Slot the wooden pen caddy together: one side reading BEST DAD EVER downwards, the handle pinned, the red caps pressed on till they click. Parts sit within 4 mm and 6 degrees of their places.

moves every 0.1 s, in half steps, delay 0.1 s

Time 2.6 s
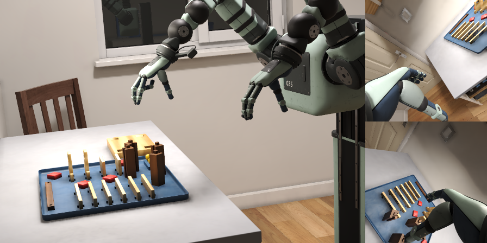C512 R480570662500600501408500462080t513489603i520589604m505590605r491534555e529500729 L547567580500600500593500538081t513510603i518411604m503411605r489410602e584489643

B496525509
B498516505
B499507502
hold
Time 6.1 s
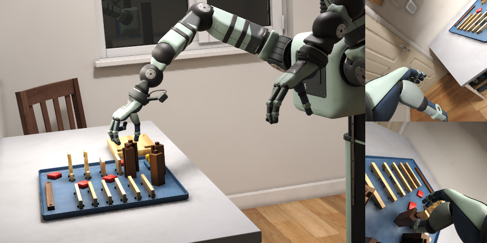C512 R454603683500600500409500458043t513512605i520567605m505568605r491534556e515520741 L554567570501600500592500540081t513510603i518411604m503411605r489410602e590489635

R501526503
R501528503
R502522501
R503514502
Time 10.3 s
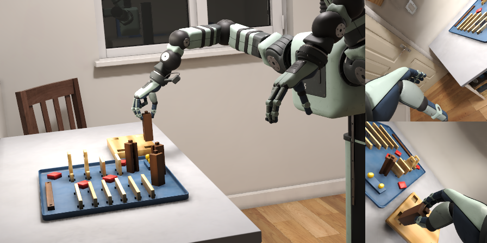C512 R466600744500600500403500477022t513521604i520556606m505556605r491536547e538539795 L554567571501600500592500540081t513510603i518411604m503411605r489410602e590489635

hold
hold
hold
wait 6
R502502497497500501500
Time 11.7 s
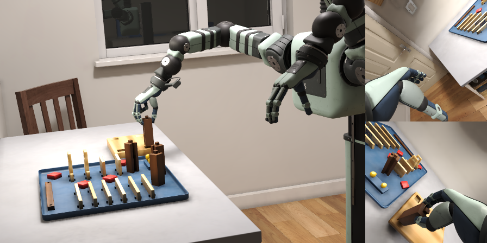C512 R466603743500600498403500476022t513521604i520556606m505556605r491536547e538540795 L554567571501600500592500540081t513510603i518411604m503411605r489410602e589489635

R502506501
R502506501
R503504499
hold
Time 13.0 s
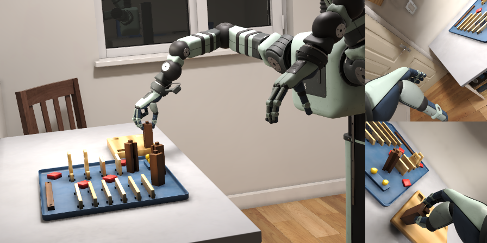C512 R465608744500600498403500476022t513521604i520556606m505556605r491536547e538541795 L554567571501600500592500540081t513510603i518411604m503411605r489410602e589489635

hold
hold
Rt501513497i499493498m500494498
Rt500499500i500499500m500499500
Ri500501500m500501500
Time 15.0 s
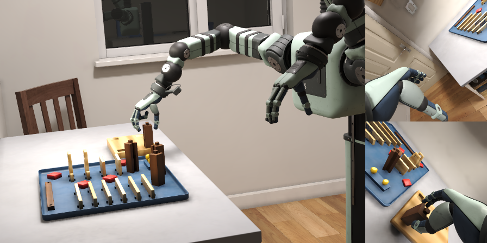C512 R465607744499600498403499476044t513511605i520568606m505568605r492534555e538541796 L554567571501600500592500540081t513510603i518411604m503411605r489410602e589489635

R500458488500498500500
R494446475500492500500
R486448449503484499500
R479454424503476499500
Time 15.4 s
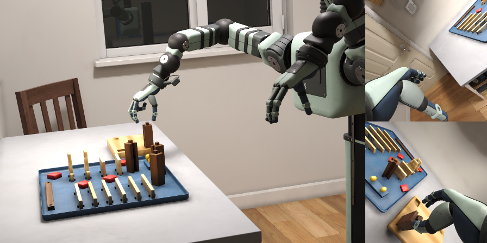C512 R463598738500600498405499470044t513511605i520568606m505568605r492534555e536534791 L554567571501600499592500540081t513510603i518411604m503411605r489410602e589489635

R476470405500470500500
R477482397500466500500
R481496397502466501500
R486504400502466501500
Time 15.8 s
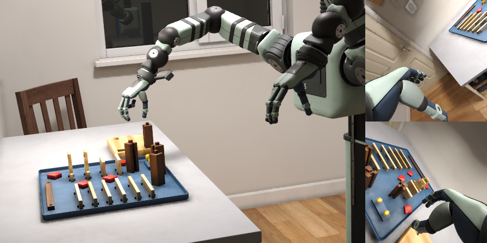C512 R457593716500600500415500448044t513511605i520568606m505568605r492534555e526524775 L554567570501600500592500540081t513510603i518411604m503411605r489410602e589489635

R491510412500470500500
R494516426499476502500
R497522444499482502500
R499524464500486500500
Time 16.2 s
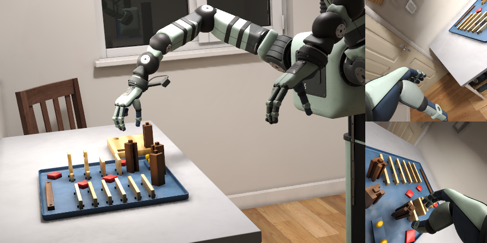C512 R455597700500600500426500433044t513511605i520568606m505568605r492534555e519524763 L554567570501600500592500540081t513510603i518411604m503411605r489410602e590489635

R500522481
R501516494
R502508501499500502500
R503502502
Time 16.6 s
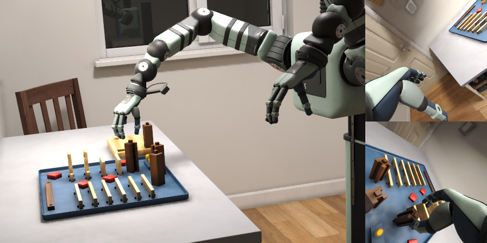C512 R455601697500600500428500430044t513511605i520568606m505568605r492534555e517526761 L554567570501600500592500540081t513510603i518411604m503411605r489410602e590489635

hold
hold
hold
R503496499500504500500
R504496500500508500500
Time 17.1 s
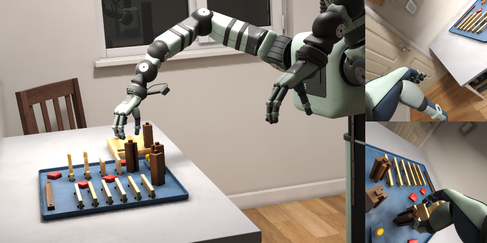C512 R455601697500600500428500430044t513511605i520568606m505568605r492534555e517525761 L554567570501600500592500540081t513510603i518411604m503411605r489410602e590489635

R504494500500516500500
R504494500500522500500
R506496499500520500500e499500494
R506500499500518500500
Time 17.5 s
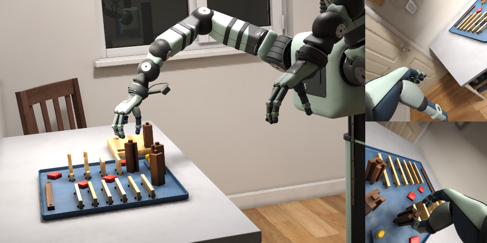C512 R455601697500600500420500440044t513511605i520568606m505568605r492534555e518525760 L554567570501600500592500540081t513510603i518411604m503411605r489410602e590489635

R504504500500514500500
R504504500500508500500
hold
hold
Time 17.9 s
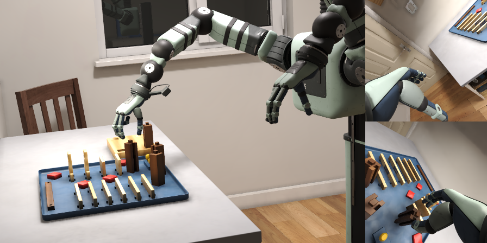C512 R456601697500600500415500447044t513511605i520568606m505568605r492534555e517525760 L554567570501600500592500540081t513510603i518411604m503411605r489410602e590489635

R503500499
hold
hold
hold
R500504500500506500500
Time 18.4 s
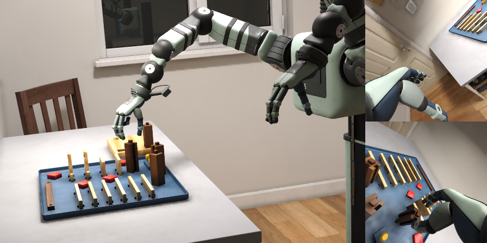C512 R456602697500600500415500447044t513511605i520568606m505568605r492534555e517525760 L554567570501600500592500540081t513510603i518411604m503411605r489410602e590489635

R497510501501510503500
R496520500501510503500
R498528499500508500500
R500528500
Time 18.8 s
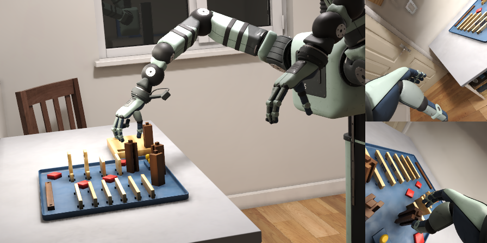C512 R455605697499600500412500453044t513511605i520568606m505568605r492534555e516526757 L554567570501600500592500540081t513510603i518411604m503411605r489410602e590489635

R502522501
R502514501
R503508499
hold
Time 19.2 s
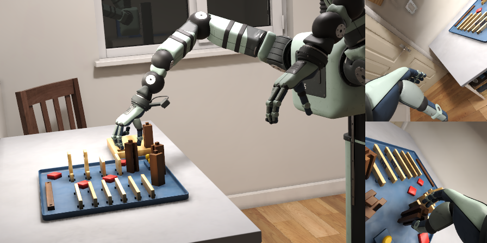C512 R454610697500600500411500454044t513511605i520568606m505568605r492534555e515528757 L554567570501600500592500540081t513510603i518411604m503411605r489410602e590489635

R502500501
hold
hold
R504500500t500502500i500499500m500498500
Rt500505500i500495500m500495500
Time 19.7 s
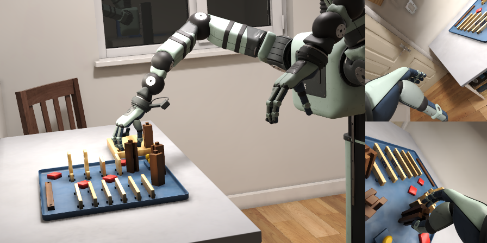C512 R455610697500600500411500454043t513511605i520568606m505567605r492534555e515528757 L554567570501600500592500540081t513510603i518411604m503411605r489410602e590489635

Rm500495500
Rt500505500i500495500m500495500
Rt500505500i500493500m500495500
Rt500505500i500493500m500495500
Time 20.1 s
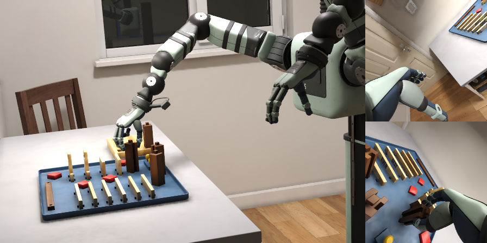C512 R455611697500600500411500454032t513517605i520561606m505561605r492534555e515529757 L554567570501600500592500540081t513510603i518411604m503411605r489410602e590489635

Rt500505500i500493500m500495500
Rt500500499i500493500m500499500
R502496501t500499500i500493500m500501500
R502486501t500507499i500496499m500497499
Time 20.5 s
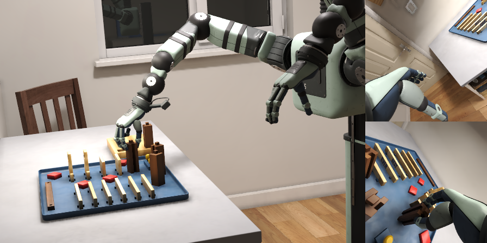C512 R455610697500600500411500454025t513518605i520554606m505558605r492534555e515528757 L554567570501600500592500540081t513510603i518411604m503411605r489410602e590489635

R500474504500502500500t502519495i499494497m500492497r500501498
R496460521500504500500t503528491i498490496m500488496r500500497
R490452543500508500500i498488495m500490496
R481454573500514500500t502519494r500500498
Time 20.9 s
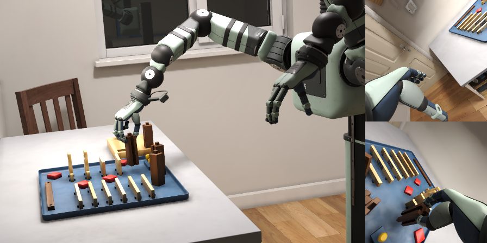C512 R453603702500600500410500457017t513525604i520554605m506555604r492534553e517525761 L554567570501600500592500540081t513510603i518411604m503411605r489410602e590489635

R475460595502518501500t501514496i499489497m499492498r500500498e521500550
R472468607500518500500i499490497r500500498
R470476611500520500500t501515495r500500498
R470482611500520500500t501516495m500493497r500500498
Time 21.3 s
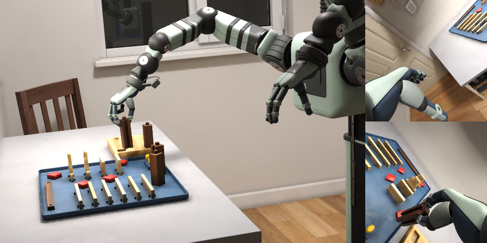C512 R447596725500600500405500470017t513524604i520553605m505554605r492534550e523526772 L554567571501600500592500540081t513510603i518411604m503411605r489410602e590489635

R470486611500520500500r500501498
R469490612502520501500r500501498
R471494609502520501500t501517495m500492497
R471498609500520500500t501519493i498489496m499491496r500501499
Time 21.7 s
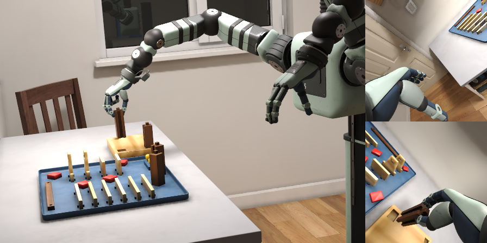C512 R440594750500600500401500485017t513524604i520553605m506554605r491535548e526528779 L554567571501600500592500540081t513510603i518411604m503411605r489410602e589489635

R471502609500520500500t501517495i498490497m499492497r500501499
R475508598502518501500
R478514585502516501500t502519493i498489496m500491496r500501499
R485518563499512502500t502522492i498488495m500490496
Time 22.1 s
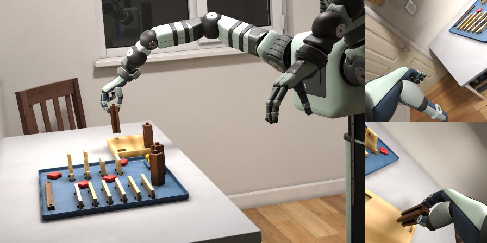C512 R434597772500600499400500499017t512524604i520553605m505554604r491536547e526531780 L554567571501600500592500540081t513510603i518411604m503411605r489410602e589489635

R490524543499508502500t501516495i499491497m500493497
R495524523502506501500
R500518507
R503508499
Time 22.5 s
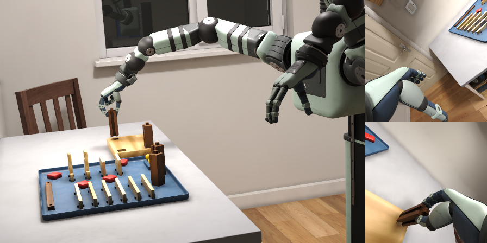C512 R432602778500600500400500504017t512524604i520553605m505554604r491536547e524535780 L554567571501600500592500540081t513510603i518411604m503411605r489410602e589489635

hold
hold
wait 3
R505496496
hold
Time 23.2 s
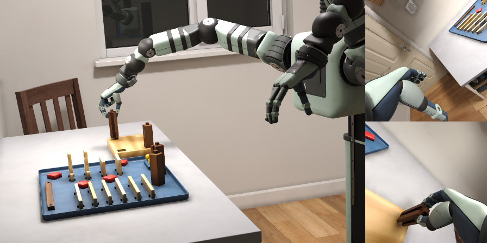C512 R432603778500600500400500504017t512524604i520553605m505554604r491536547e524535780 L554567571501600500592500540081t513510603i518411604m503411605r489410602e589489635

hold
hold
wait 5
R502498501499494502500
R503498502499488502500
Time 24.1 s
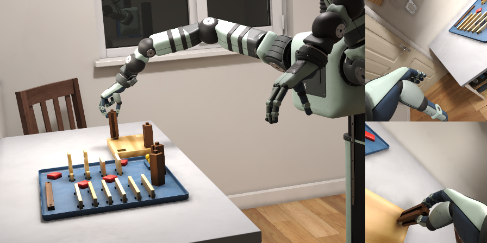C512 R433603778500600500400500503017t512524604i520553605m505554604r491536547e525535780 L554567571501600500592500540081t513510603i518411604m503411605r489410602e589489635

R505498503501484503500
R502498504501482503500
R502498504500482500500
R503498502502486501500
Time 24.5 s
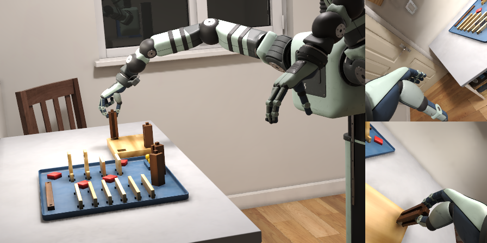C512 R432603779498600499400498490017t512524604i520553605m505554604r491536547e525536781 L554567571501600500592500540081t513510603i518411604m503411605r489410602e589489635

R503498499501490503500
R502498501499494502500
hold
hold
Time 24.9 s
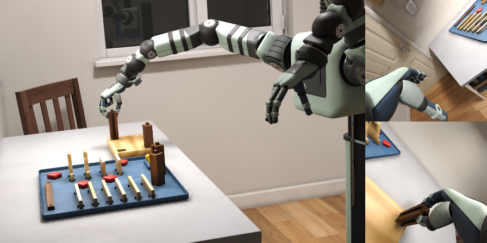C512 R432603779498600499401498484017t512524604i520553605m505554604r491536547e525536782 L554567571501600500592500540081t513510603i518411604m503411605r489410602e589489635

hold
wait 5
R507498497
R507500497
R506500499
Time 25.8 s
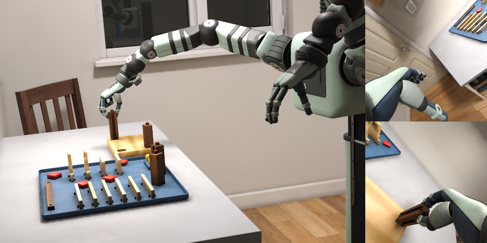C512 R433603779498600499401498484017t512524604i520553605m505554604r491536547e525536782 L554567571501600500592500540081t513510603i518411604m503411605r489410602e589489635

R504502498
R503504499
R501504498
R503504499
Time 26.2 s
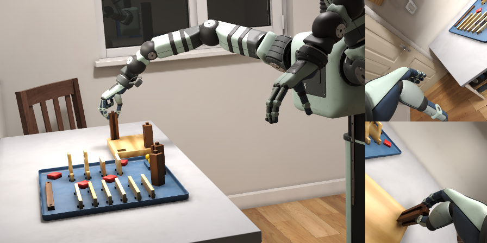C512 R433605779498600499401498484017t512524604i520553605m505554604r491536547e525537782 L554567571501600500592500540081t513510603i518411604m503411605r489410602e589489635

R503502499e498508499
R503502499e497508498
R503500499e495506497
hold
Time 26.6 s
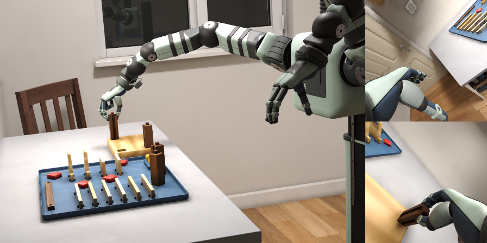C512 R432606779498600499401497484017t512524604i520553605m505554604r491536547e525538782 L554567571501600500592500540081t513510603i518411604m503411605r489410602e590489635

hold
hold
R506506499
R504512500501500498500
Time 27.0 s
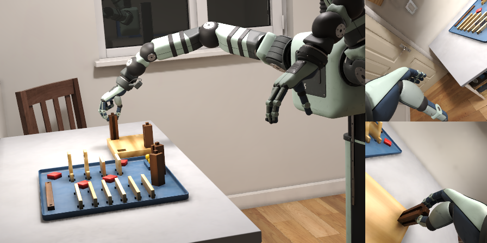C512 R433606779498600499401498484017t512524604i520553605m505554604r491536547e525539782 L554567571501600500592500540081t513510603i518411604m503411605r489410602e590489635

R503512499
R503508499
R504504498
hold
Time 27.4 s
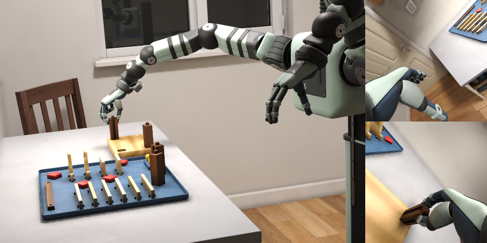C512 R432609779498600500401498484017t512524604i520553605m505554604r491536547e524539782 L554567571501600500592500540081t513510603i518411604m503411605r489410602e590489635

Rt502518494i499490497m499491497
Rt502521493i498489496m499490496
Rt502517495i499491497m500492497
Rt500506499i499497499m500497499
Rt500499500i500501500m501500500
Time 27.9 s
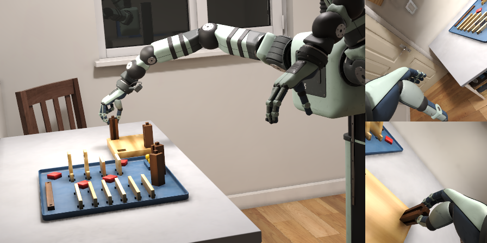C512 R432609779498600500401498484017t512524604i520553605m505554604r491536547e524539782 L554567571501600500592500540081t513510603i518411604m503411605r489410602e589489635

Rm500501500
Rt500499500i500501500m500501500
Rt500499500i500501500m500501500
Rt500496500i500503500m500503500
Rt500492500i500508500m500507500r500499502
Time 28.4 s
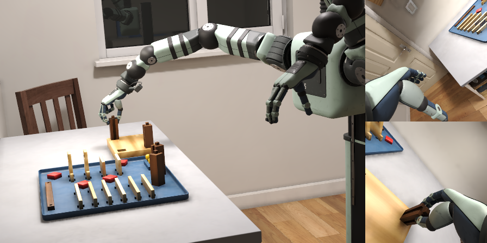C512 R433609779499600500401499484021t512522604i520555605m505557605r491536547e524539782 L554567571501600500592500540081t513510603i518411604m503411605r489410602e589489635

Rt501487500i500511500m500510500r500498505
Rt501484500i500510500m500509501r500498506
Rt501485500r500498505
Rt500497500r500499504
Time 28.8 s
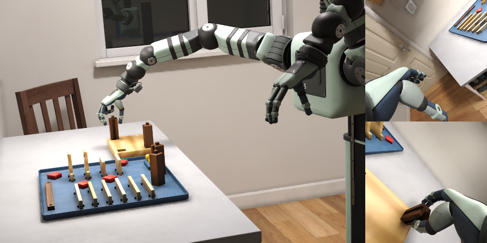C512 R433609779499600500401499484047t513507604i520567606m505567605r492534552e524539782 L554567571501600500592500540081t513510603i518411604m503411605r489410602e589489635

Rt500503501
hold
Rt500503500
Rt500502500r500500501
